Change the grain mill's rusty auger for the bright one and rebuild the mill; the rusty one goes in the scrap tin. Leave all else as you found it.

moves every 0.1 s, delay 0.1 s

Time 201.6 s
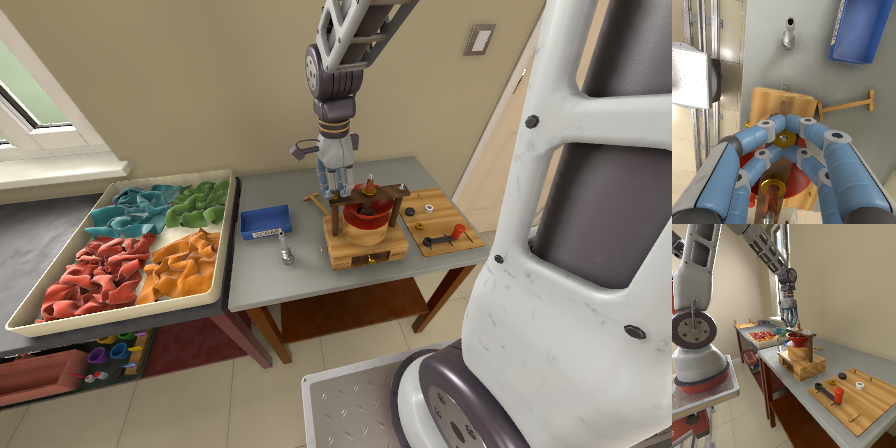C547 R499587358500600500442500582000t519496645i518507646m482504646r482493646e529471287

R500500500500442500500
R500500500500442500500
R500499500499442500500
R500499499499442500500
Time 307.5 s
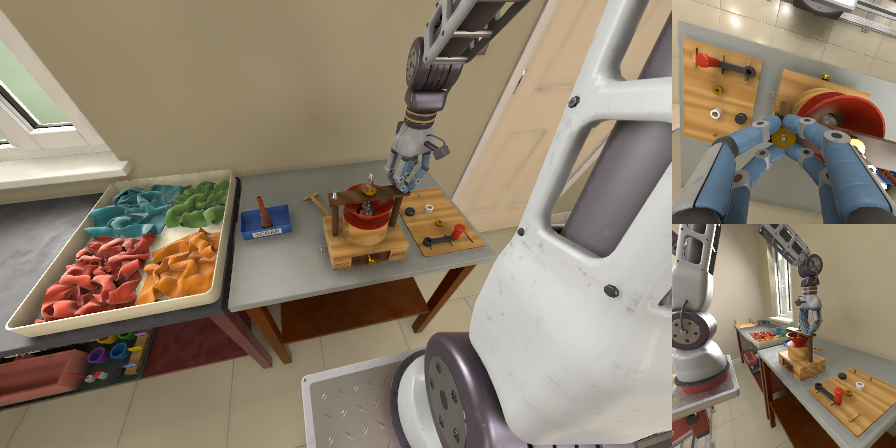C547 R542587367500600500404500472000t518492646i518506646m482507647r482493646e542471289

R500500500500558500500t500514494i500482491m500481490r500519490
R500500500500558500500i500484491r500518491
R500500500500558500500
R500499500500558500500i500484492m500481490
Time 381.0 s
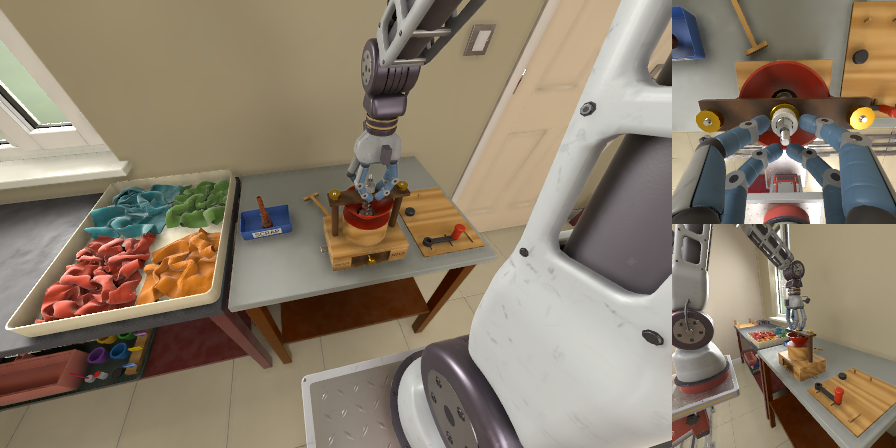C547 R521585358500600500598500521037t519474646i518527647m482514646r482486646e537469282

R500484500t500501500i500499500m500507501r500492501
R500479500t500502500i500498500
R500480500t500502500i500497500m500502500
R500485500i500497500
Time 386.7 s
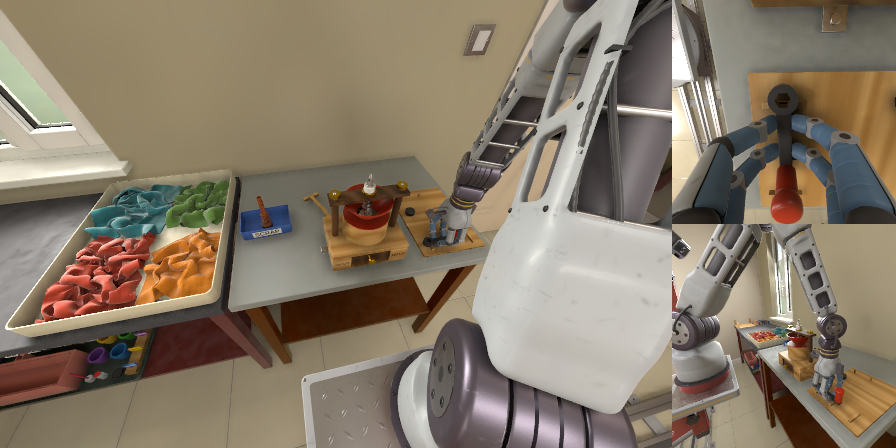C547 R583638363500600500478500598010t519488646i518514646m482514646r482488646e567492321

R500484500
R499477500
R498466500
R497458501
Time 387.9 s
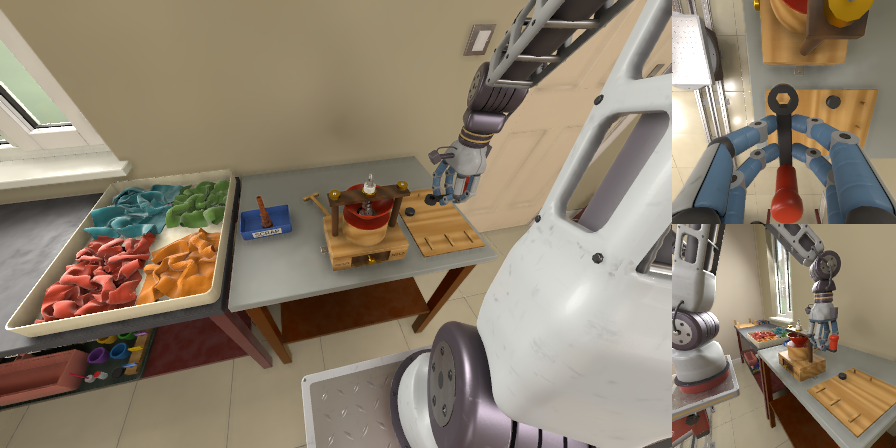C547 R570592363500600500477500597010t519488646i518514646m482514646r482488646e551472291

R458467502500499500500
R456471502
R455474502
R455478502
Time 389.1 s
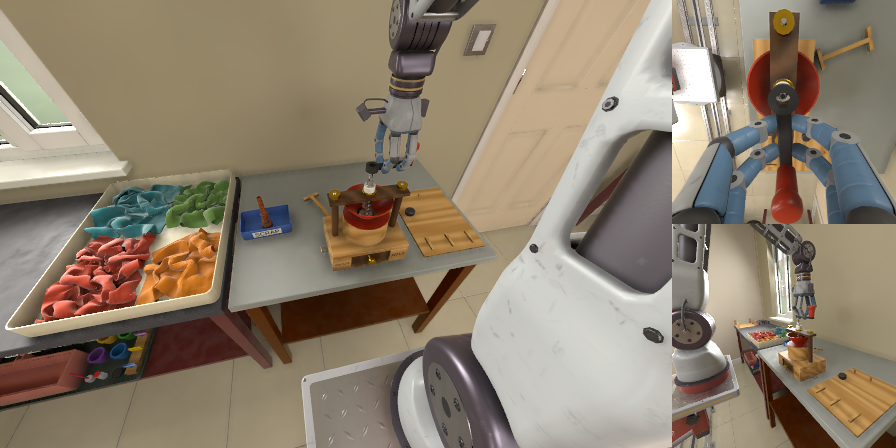C547 R531572365500600500476500597010t519488646i518514646m482514646r482488646e540469281

Rr500523489
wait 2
R500502500
R500505500
R500509499500501500500
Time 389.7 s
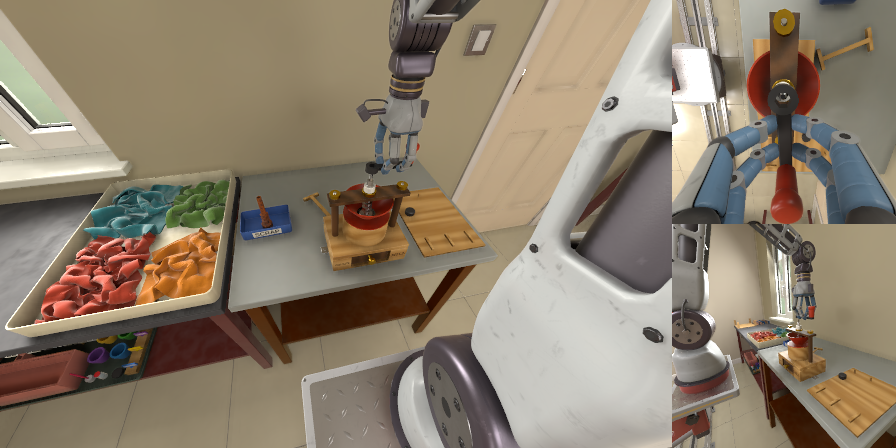C547 R531572365500600500476500597010t519488646i518514646m482514646r482488646e540469281

R500512499
R500513499500501500500
R500511499
R500508500
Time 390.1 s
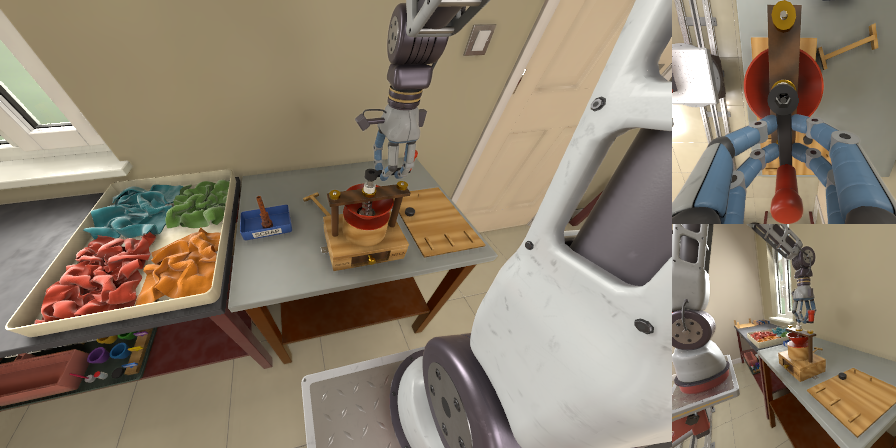C547 R531577365500600500477500597010t519488646i518514646m482514646r482488646e539469283

R500506500
hold
R500501500
hold
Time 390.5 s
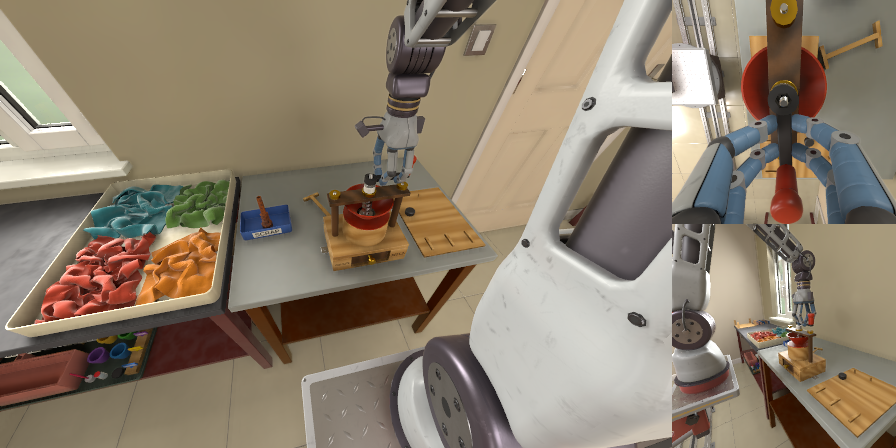C547 R531580365500600500477500597010t519488646i518514646m482514646r482488646e539470284

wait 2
R500502500
R500504500
R500505500
R500505500
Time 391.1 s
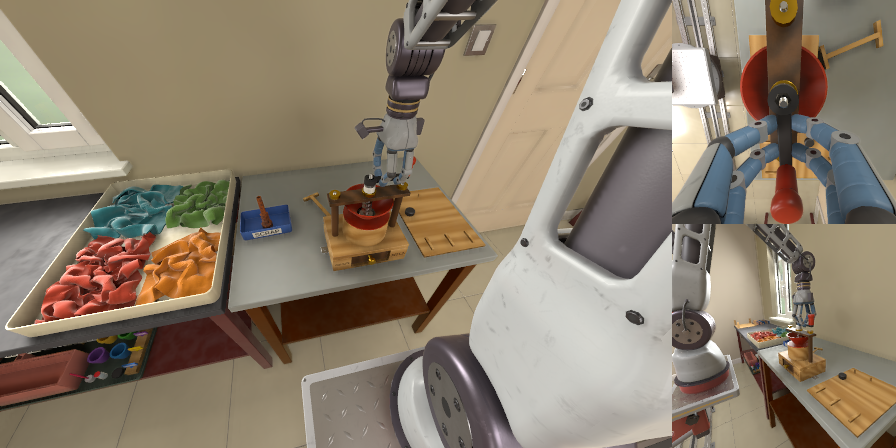C547 R531581365500600500477500597010t519488646i518514646m482514646r482488646e539470285

hold
hold
hold
hold
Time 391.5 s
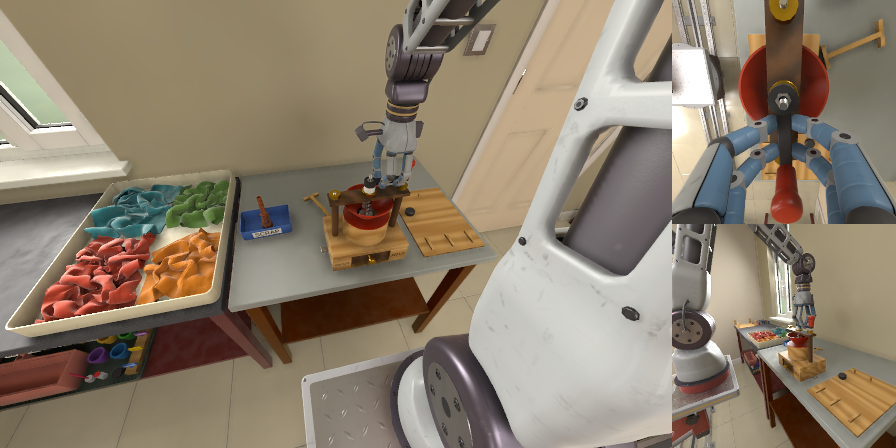C547 R531582365500600500477500597010t519488646i518514646m482514646r482488646e539470285

R500501500t500508497i500487495m500487495r500512496
Rt500501500i500499500m500499500r500501500
Rt500499500i500501500m500501500r500499500
hold
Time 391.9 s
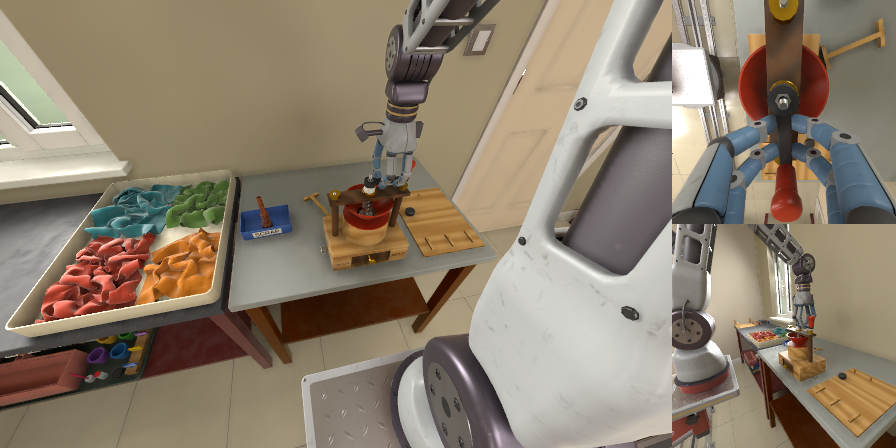C547 R531582365499600500477500597012t519487646i518515647m482516647r482487647e539470286

Rt500499499i500500499m500500499r500500499
Ri500501500m500501500r500499500
Rt500496500i500504500m500504500r500496500
Ri500504500
Ri500502500m500502500r500496500
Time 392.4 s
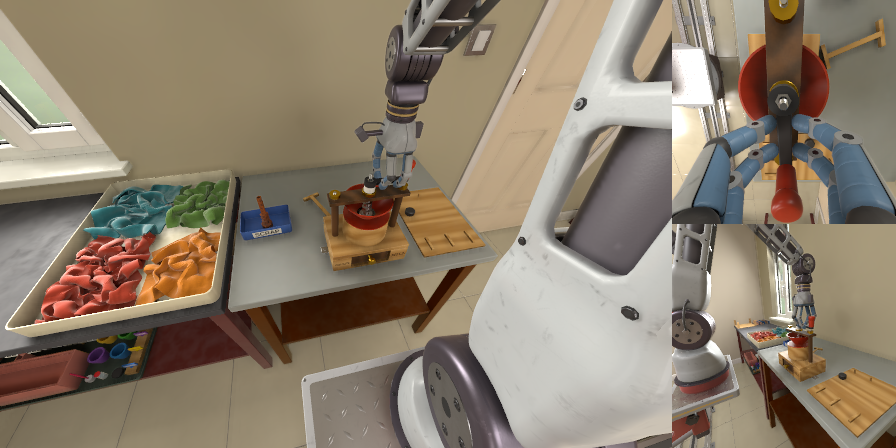C547 R531583365500600500477500597017t519484646i518517647m482518647r482485647e539470286

hold
R500498500t500497500i500503500m500502500r500496500
R500494500t500493500i500506500m500506500r500493500
R500488500t500492500i500508500m500507500r500492500
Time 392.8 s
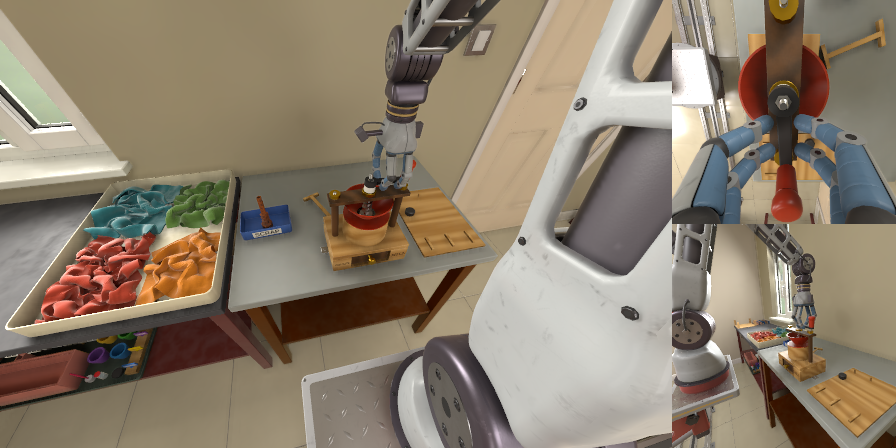C547 R531582365500600500477500597024t519480646i518520647m482521647r482480647e539470285

R500483500m500506500
R500477500500499500500
R500473500500497499500
R502468502500492499500
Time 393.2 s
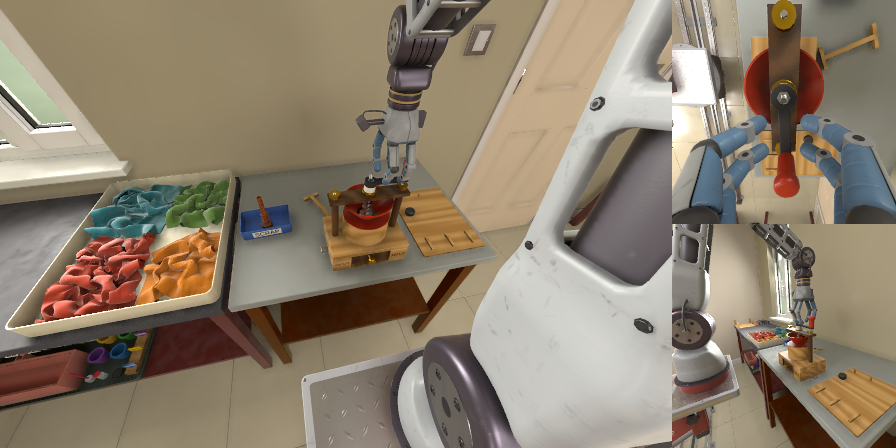C547 R531576365500600500476500597038t519473646i518527647m482527647r482473647e539469282

R505464505500486500500
R509465508500481500500
R513471512499479500500
R518484517499478500500
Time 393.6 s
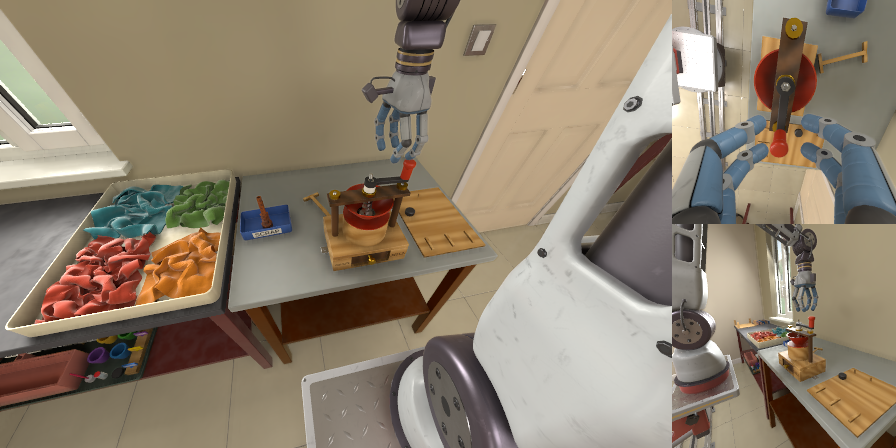C547 R533561366500600501459499591038t519473646i518527647m482527647r482473647e540468277

R523497521500477500500
R527510525500478500500
R530522527500479500500
R530532526500480500500
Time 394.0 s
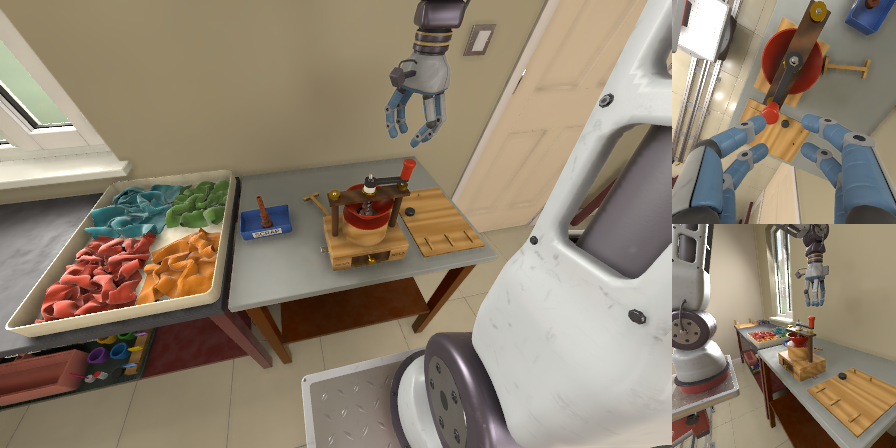C547 R544560376500600500430500571038t519473646i518527647m482527647r482473647e543471288

R528537524500481500500
R525542523500482500500
R523544520501482500500
R519547517501482499500
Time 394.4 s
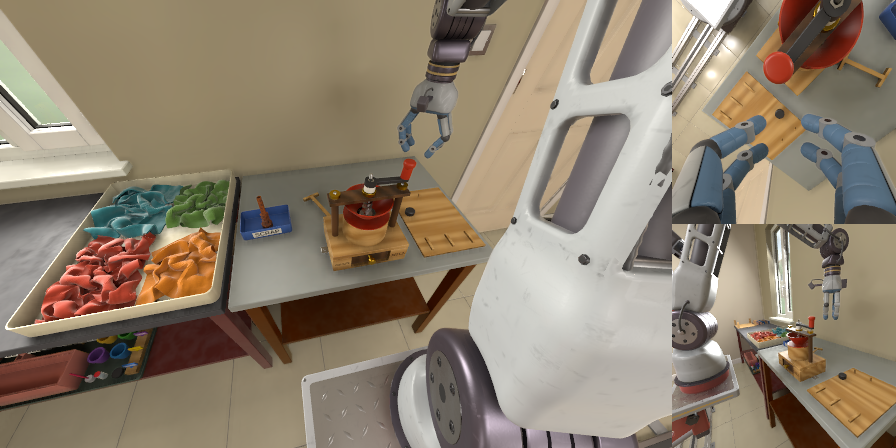C547 R555576386499600499413500549038t519473646i518527647m482527647r482473647e547477303

R516549514501481499500
R513551512500481500500
R512552509500482500500
R509553507500482500500
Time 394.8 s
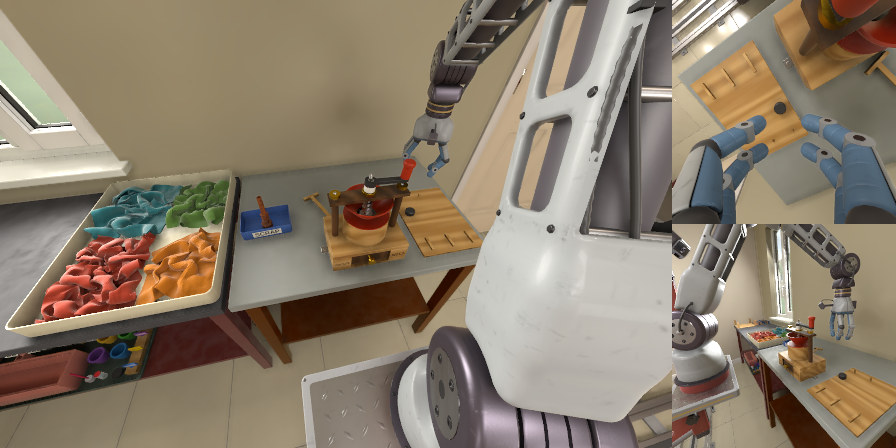C547 R562596392500600500403500524038t519473646i518527647m482527647r482473647e551485316

R506552505501482500500
R504549504501483500500
R503544503501485500500
R502536501500489500500
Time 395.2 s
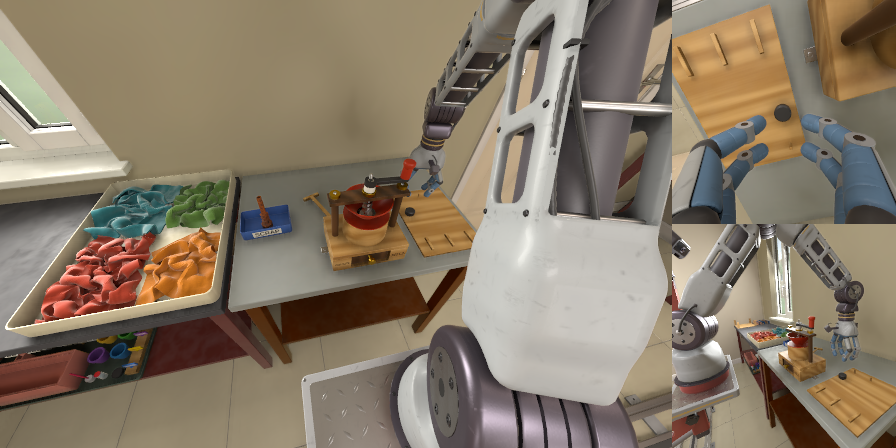C547 R565616394500600500400500502038t519473646i518527647m482527647r482473647e553492324

R501526500500492500500
R500516500500495500500
R500509500500497500500
R500504500
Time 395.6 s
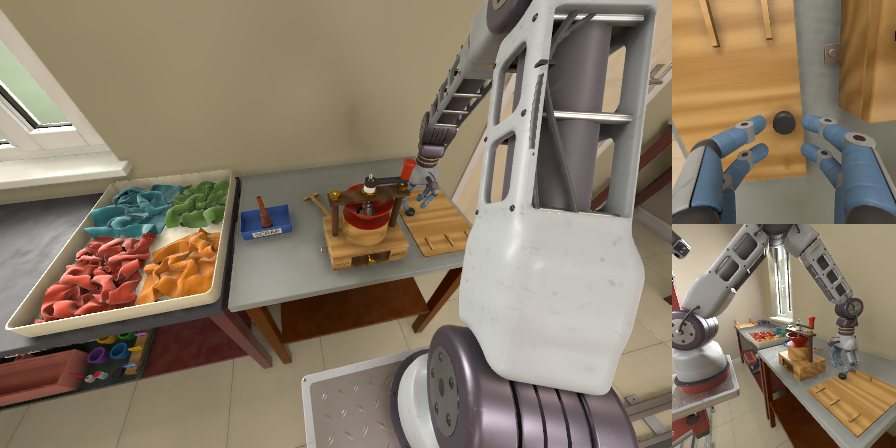C547 R565628395500600500401499488038t519473646i518527647m482527647r482473647e554498331

hold
hold
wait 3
R500504500t500502501i500497500m500496500r500504500
R500508500t500504501i500495500m500495500r500506500
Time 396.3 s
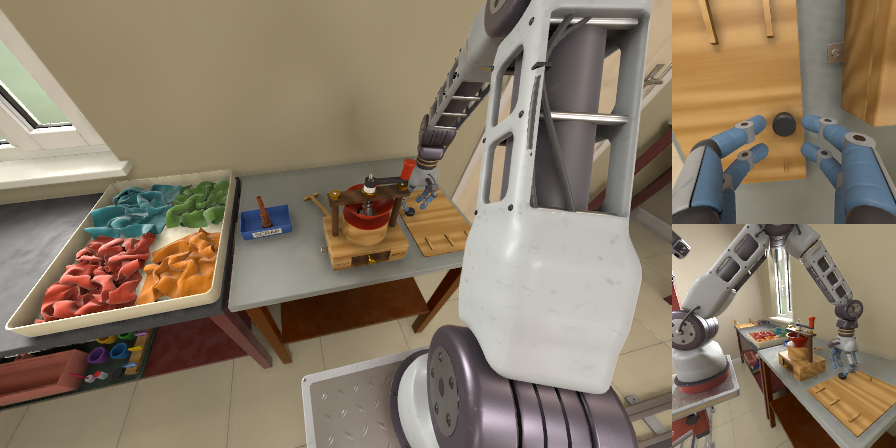C547 R565629395500600500401500487038t519473646i518527647m482527647r482473647e555498331

R499515499t500504500m500495500
R499518499t500506500i500495500m500495500r500506500
R500517500t500506500i500495500m500495500r500506500
R500511500t500505500i500495500m500495500r500506500
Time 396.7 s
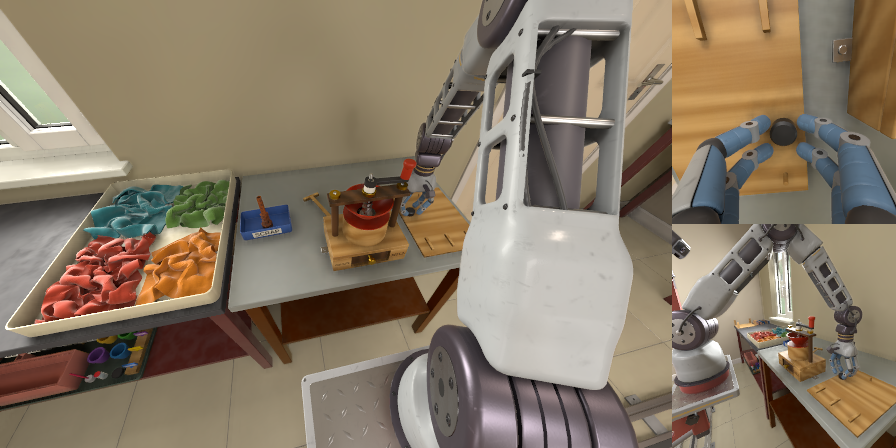C547 R565636395500600499401499487025t519480647i518521647m482521647r482481647e555502335

R500505500t500506500i500495500m500495500r500506500
R500502500t500506500i500495500m500495500r500506500
Rt500505500i500495500m500495500r500506500
Rt500501500i500495500m500499500r500506500
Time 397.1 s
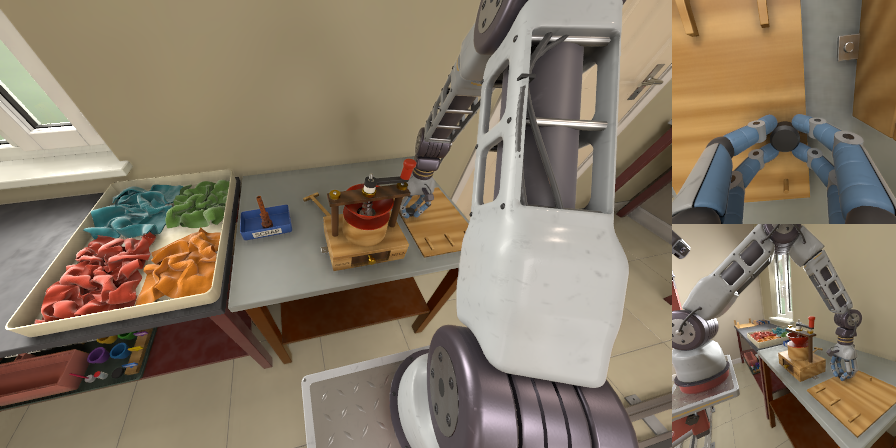C547 R565637395500600500401500487014t519486647i518516647m482516647r482487647e555503335

Rt500503498i500496498m500495498r500505498
Rt500508497i500490496m500489496r500510495
R500499500t500512495i500485493m500483493r500516492
R500495500i500484493m500484493r500516492
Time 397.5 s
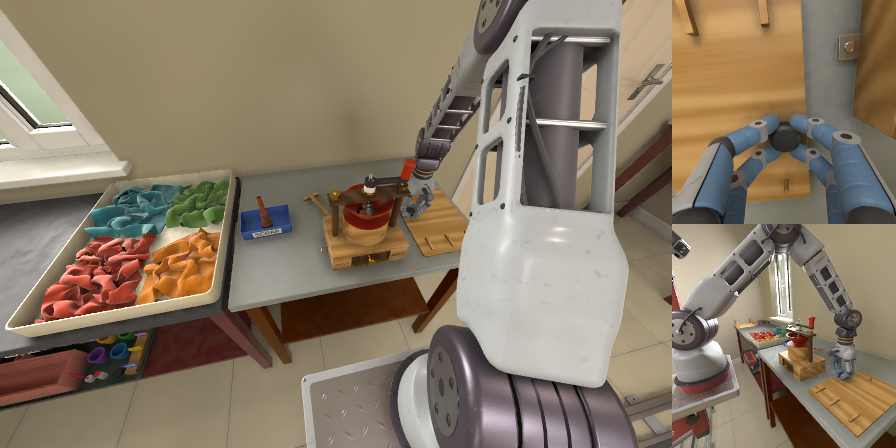C547 R565637395500600500401500487009t519489646i518514646m482513646r482490646e555503335

R500490500501499500500
R500481500501495500500i500486494
R500470500500492500500
R499459500500488500500
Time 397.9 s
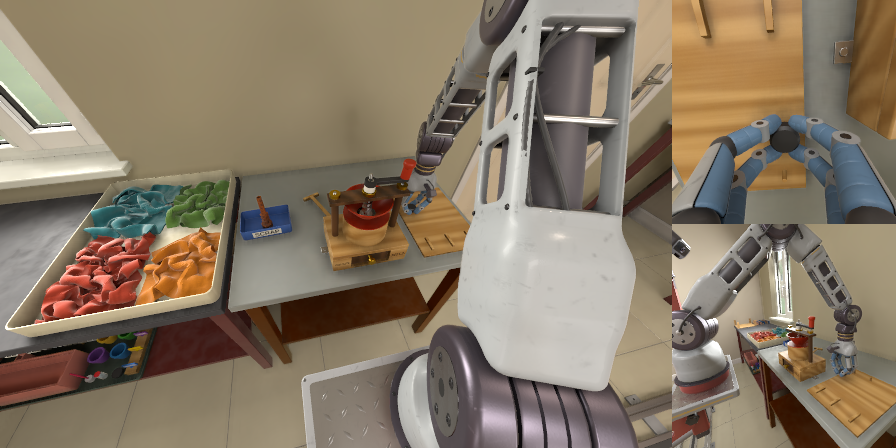C547 R565631395500600500401500483007t519490646i518513645m482512645r482490646e555500333

R498452499500485500500
R497447498500482500500
R496445498499481500500
R495443497499481500500
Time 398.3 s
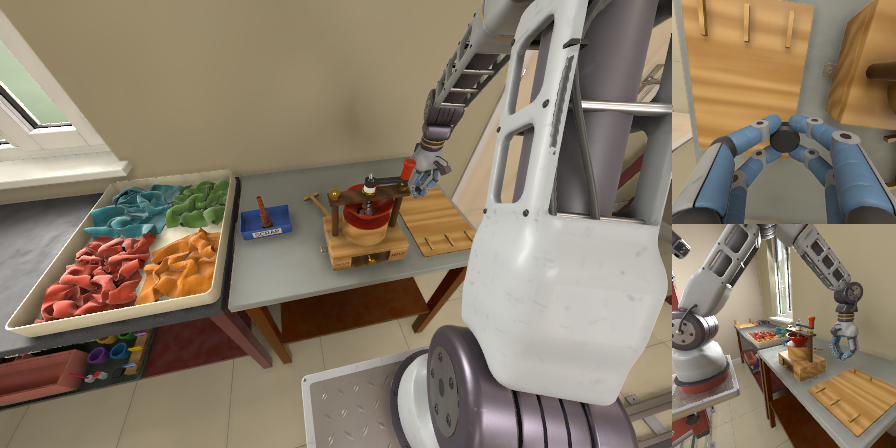C547 R564611394500600501408500461007t519490646i518513646m482512645r482490646e553490323

R493443496500480500500
R490443493500479500500
R487445491500478500500
R483447489500478500500
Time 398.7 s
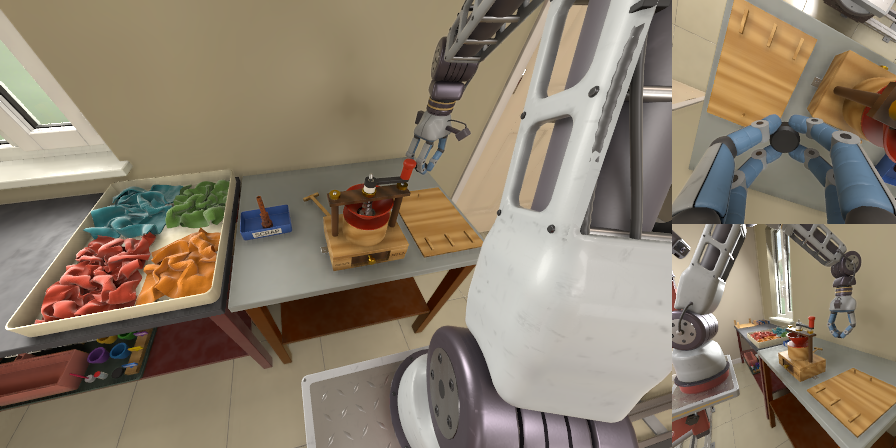C547 R560587391500600500423500436007t519490646i518513645m482512645r482490646e550481311

R479450485499478500500
R472457480499477500500
R467464476499477500500
R461475472500478500500
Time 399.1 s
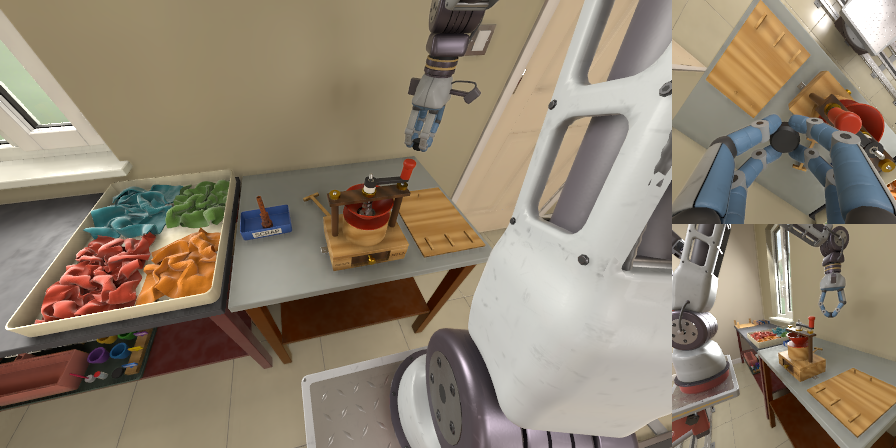C547 R549565383500600500452500412007t519490646i518513645m482512645r482490646e544473294

R458485469500480500500
R455494467500480500500
R456501468499480501500
R462509472499480501500
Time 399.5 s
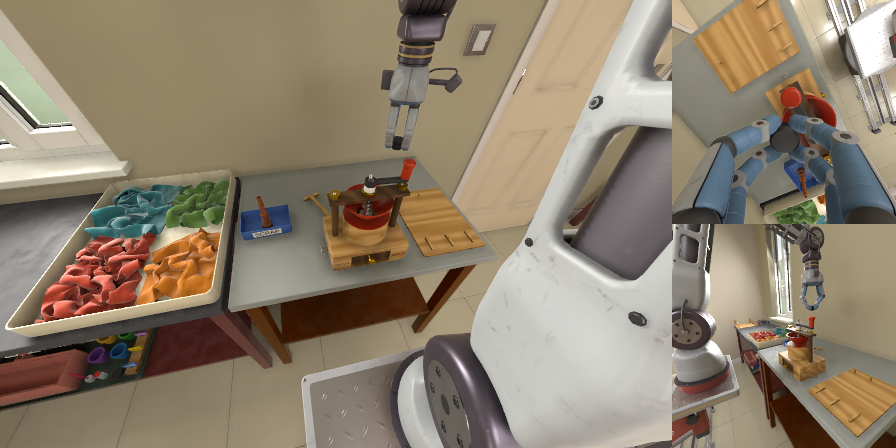C547 R533562371501600501476501403007t519490646i518513645m482512645r482490646e540470284

R470515477499482500500
R480517485500486500500
R488515491500491501500
R495510496500495501500
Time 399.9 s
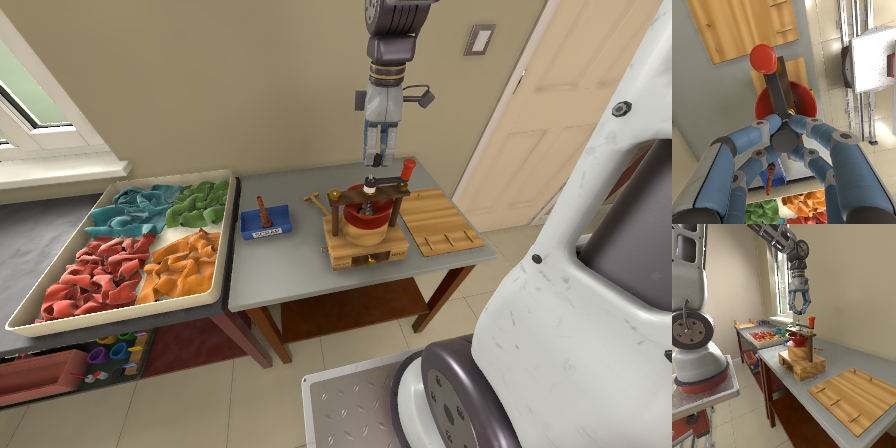C547 R521568363501600500499500400007t519490646i518513645m482512645r482490646e538468278

R498506499500497500500
hold
R500501500
hold
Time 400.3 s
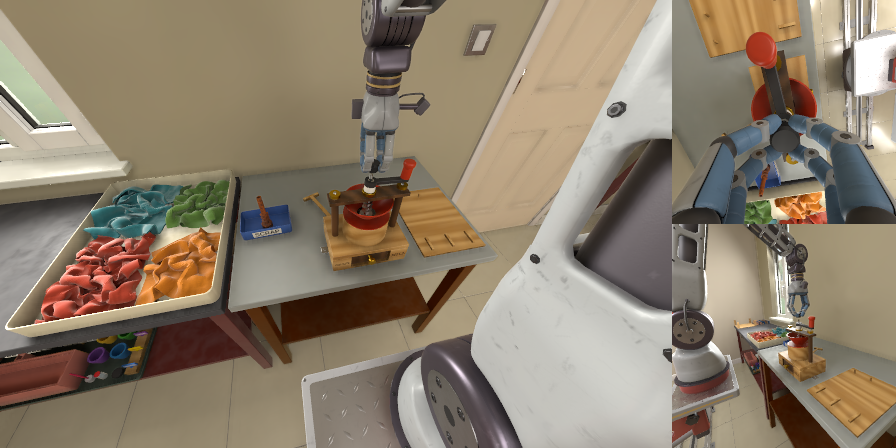C547 R520570362500600500503500400007t519490646i518513645m482512645r482490646e537468278

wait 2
R500502500
R500504500
R500506501
R500507501
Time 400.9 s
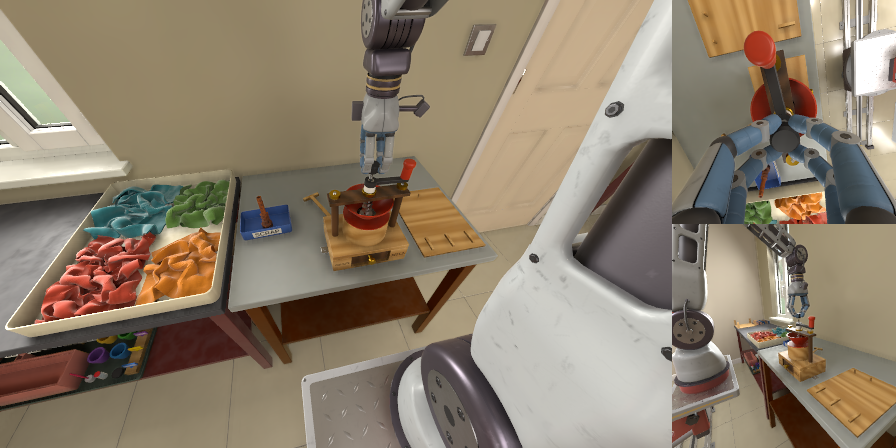C547 R520571362500600500503500400007t519490646i518513645m482512645r482490646e537469279

R500507500
R500505500
R500503500
hold
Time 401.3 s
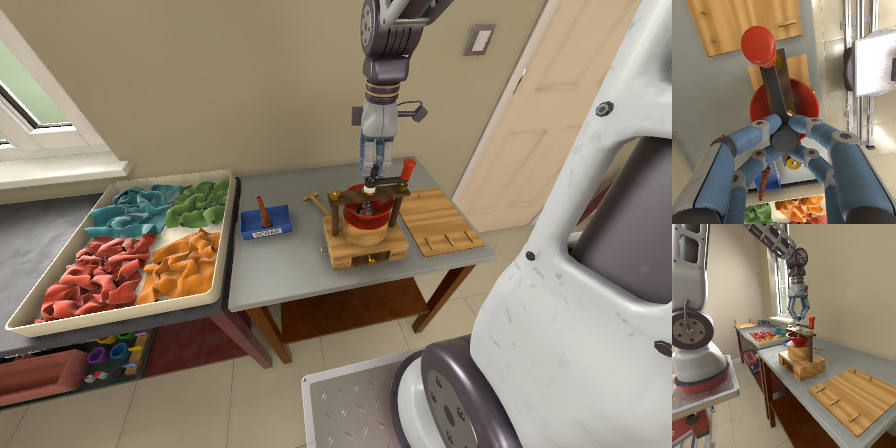C547 R520574363500600500503500400007t519490646i518513645m482512645r482490646e537469280

hold
hold
R500502500
R500504500
R500505500
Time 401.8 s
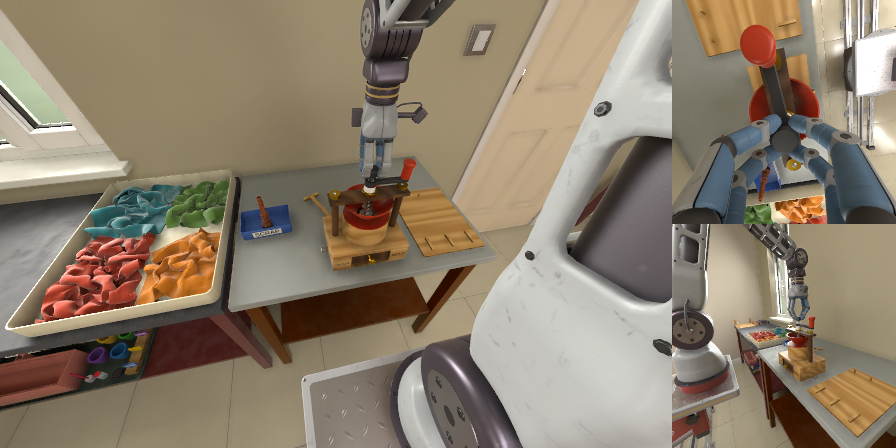C547 R520574363500600500503500400007t519490646i518513645m482512645r482490646e537469280

R500504500500502500500
R500503500500514500500
R500501499500527500500
R500500499500542500500
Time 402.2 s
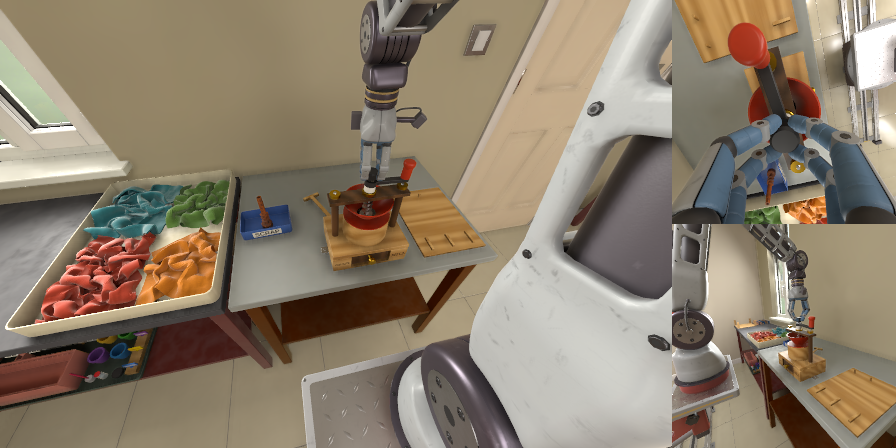C547 R520576363500600500484500401006t520490645i518512645m482512645r482490646e537469281

R500500499500552500500
R500500499500557500500
R500500499500558500500
R500500499500558500500
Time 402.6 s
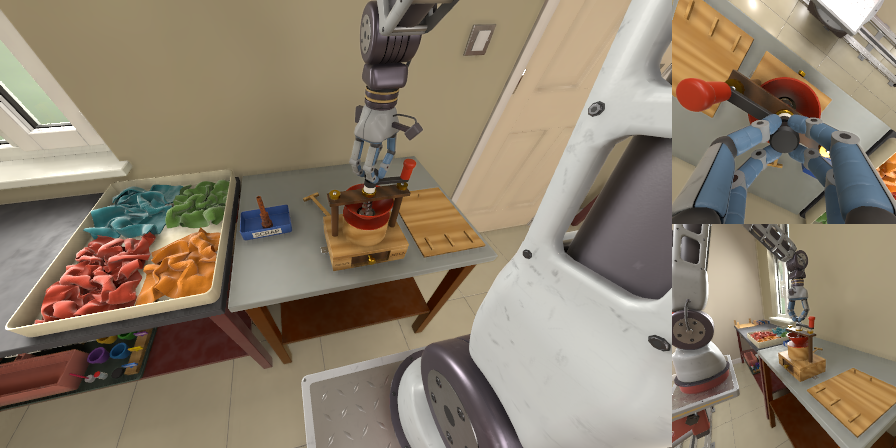C547 R520576363500600500426500433006t520490645i518512645m482512645r482490646e537469281

R500500499500558500500
R500500499500558500500
R500500499500558500500
R499500499500558500500
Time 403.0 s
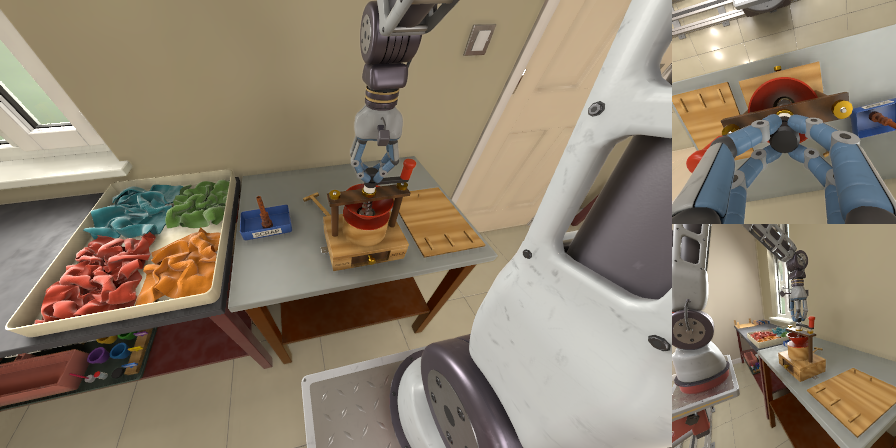C547 R520576362500600500402500520006t520490645i518512645m482512645r482490646e537469281

R499500499500558500500
R499500500500558500500
R500500500501558500500
R500500500501558500500
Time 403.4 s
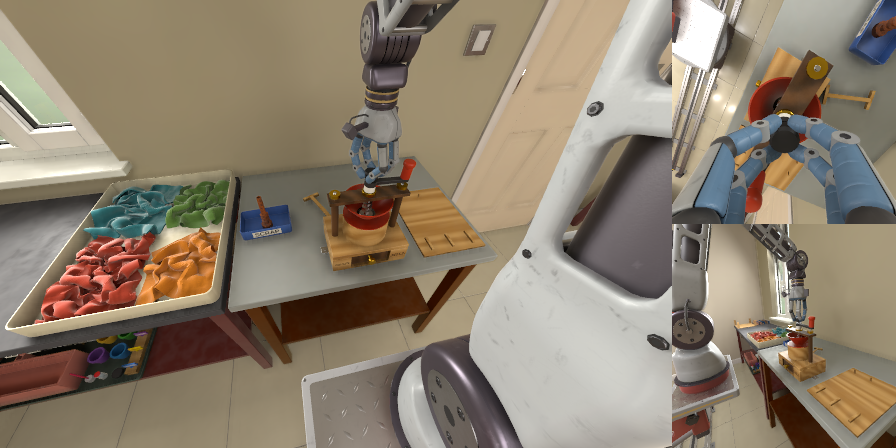C547 R520576362500600500441500580006t520490645i518512645m482512645r482490646e537469281

R499500500500558500500
R499500500500558500500
R500500500500558500500
R500500500501558500500
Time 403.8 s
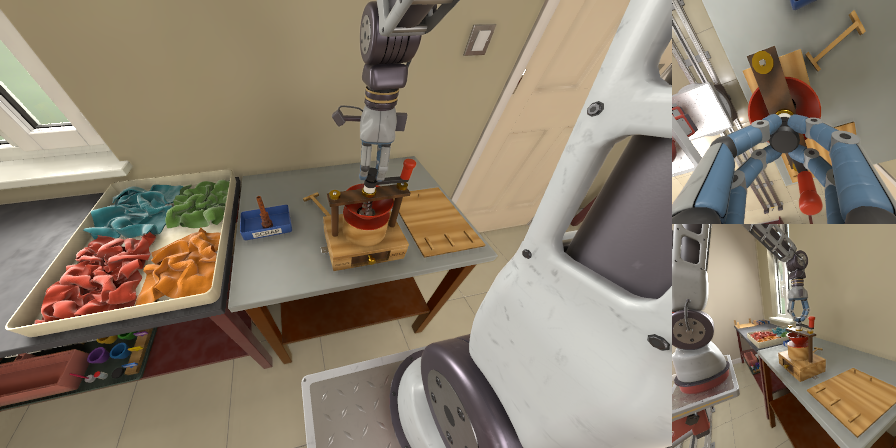C547 R520576362500600500520500598006t520490645i518512645m482512645r482490646e537469281

R500500500500559500500
R500500500500558500500
R500500500500558500500
R500500500501558499500
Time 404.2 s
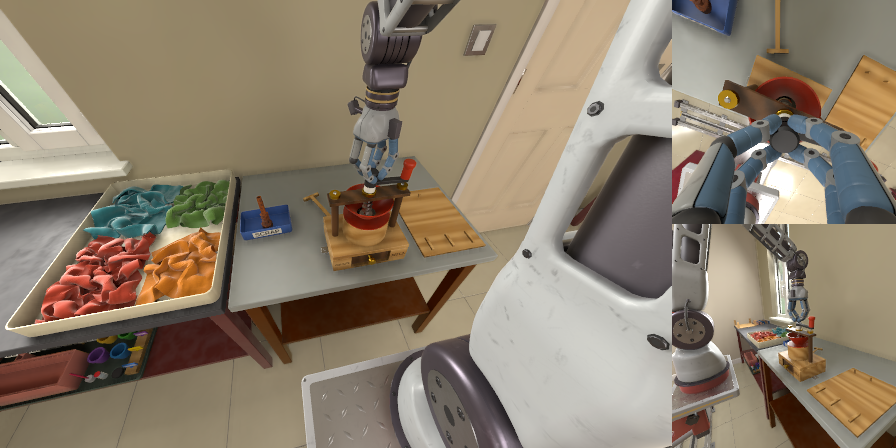C547 R520576362500600500591500542006t520490645i518512645m482512645r482490646e537469281

R500500500500558499500
R500500500500558500500
R500500500500558500500
R501500500500558500500
